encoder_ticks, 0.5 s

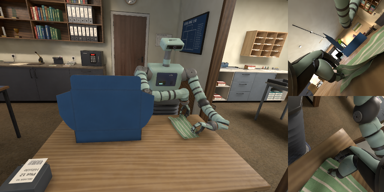R joints 78 15 -71 100 -140 95 155, 344 97 35, 1 -36 -93, -5 93 -36, 23, tips 13 22 104, 18 57 106, 4 57 105. L joints 46 20 -6 56 133 -94 -59, 571 89 34, 6 -71 -70, -6 70 -72, 25, tips 12 -21 105, 18 -58 105, 4 -58 105. Torso joints 210. Base. Camera 1302 -373 566, -93 14 -35, 13 99 5
2934,2222,1237,3181,450,3124,3815,23,13,22,104,18,57,106,4,57,105,2571,2272,1984,2689,3561,975,1376,25,12,-21,105,18,-58,105,4,-58,105,210,0,0,2048

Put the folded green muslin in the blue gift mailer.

2941,2193,1253,3150,455,3113,3812,23,13,21,104,18,57,105,4,57,105,2550,2319,1994,2731,3573,963,1412,25,12,-21,105,17,-58,105,3,-58,106,210,0,0,2048
